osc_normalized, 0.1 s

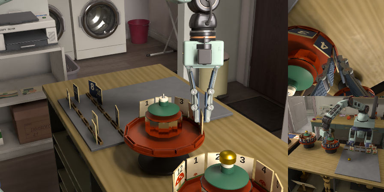R 607 -343 143, -11 -22 -97, 89 -45 0, 13. Base. Camera 119 -1088 582, 37 84 -40, 91 -42 -3

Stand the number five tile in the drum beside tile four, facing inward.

[0.000, 0.000, 0.000, 0.000, 0.000, 0.000, 0.77, 0.000, 0.000, 0.000]
